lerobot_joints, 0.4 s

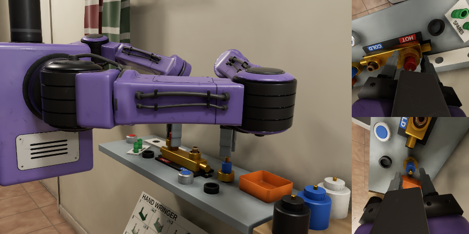R joints 90 45 94 104 -50 -116 -27, 491 -157 89, 0 0 -100, 82 58 0, 42. L joints 105 27 75 103 -49 -96 -100, 457 45 68, -1 0 -100, 36 93 0, 55. Torso joints 691. Base. Camera -95 -771 347, 55 81 -21, 83 -56 3
{"right_j1.pos": 90.4, "right_j2.pos": 44.8, "right_j3.pos": 94.4, "right_j4.pos": 104.0, "right_j5.pos": -49.7, "right_j6.pos": -115.8, "right_j7.pos": -27.3, "right_grip.pos": 45, "left_j1.pos": 105.0, "left_j2.pos": 27.0, "left_j3.pos": 75.5, "left_j4.pos": 102.7, "left_j5.pos": -49.2, "left_j6.pos": -95.8, "left_j7.pos": -99.5, "left_grip.pos": 58, "t1.pos": 691.5, "forward.pos": 0.0, "left.pos": 0.0, "turn_left.pos": 0.0}

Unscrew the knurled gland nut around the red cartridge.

{"right_j1.pos": 90.4, "right_j2.pos": 44.7, "right_j3.pos": 94.4, "right_j4.pos": 104.0, "right_j5.pos": -49.7, "right_j6.pos": -115.8, "right_j7.pos": -27.3, "right_grip.pos": 45, "left_j1.pos": 96.8, "left_j2.pos": 28.4, "left_j3.pos": 84.3, "left_j4.pos": 103.1, "left_j5.pos": -51.9, "left_j6.pos": -104.5, "left_j7.pos": -149.5, "left_grip.pos": 59, "t1.pos": 691.1, "forward.pos": 0.0, "left.pos": 0.0, "turn_left.pos": 0.0}
